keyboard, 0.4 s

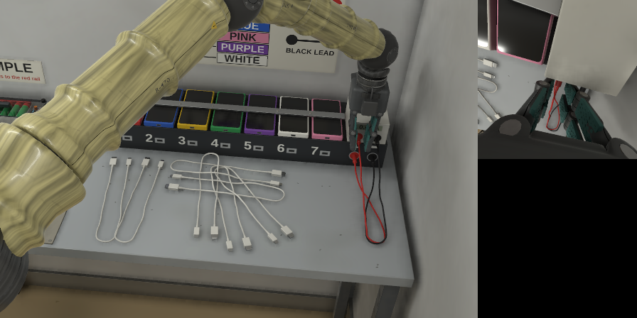R 309 863 1114, 0 100 -6, 100 0 -10, 21. Base. Camera 974, 2 64 77, 100 -3 0

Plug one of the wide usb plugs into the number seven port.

> a37 r11 s3 e16 z3
